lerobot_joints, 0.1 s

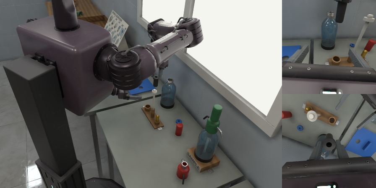R joints 101 17 -113 81 -72 13 156, 534 -74 243, 0 0 -100, 3 100 0, 37. L joints 48 39 -118 92 46 -6 -122, 483 15 125, 70 -68 -21, -69 -72 0, 110. Torso joints 861. Base. Camera -394 -595 927, 66 44 -61, 57 -82 2
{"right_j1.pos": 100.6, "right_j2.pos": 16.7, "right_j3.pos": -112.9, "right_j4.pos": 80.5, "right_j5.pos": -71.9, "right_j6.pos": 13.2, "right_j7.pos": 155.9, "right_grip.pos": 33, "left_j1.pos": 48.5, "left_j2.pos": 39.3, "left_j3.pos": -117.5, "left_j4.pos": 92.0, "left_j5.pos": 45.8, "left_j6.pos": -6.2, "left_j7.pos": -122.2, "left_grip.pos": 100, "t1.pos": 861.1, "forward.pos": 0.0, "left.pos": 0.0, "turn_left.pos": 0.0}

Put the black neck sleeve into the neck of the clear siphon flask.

{"right_j1.pos": 103.0, "right_j2.pos": 15.4, "right_j3.pos": -113.2, "right_j4.pos": 71.6, "right_j5.pos": -75.1, "right_j6.pos": 18.0, "right_j7.pos": 154.8, "right_grip.pos": 23, "left_j1.pos": 48.6, "left_j2.pos": 39.5, "left_j3.pos": -117.6, "left_j4.pos": 92.2, "left_j5.pos": 45.7, "left_j6.pos": -6.3, "left_j7.pos": -122.2, "left_grip.pos": 100, "t1.pos": 859.8, "forward.pos": -0.1, "left.pos": 0.1, "turn_left.pos": 0.0}
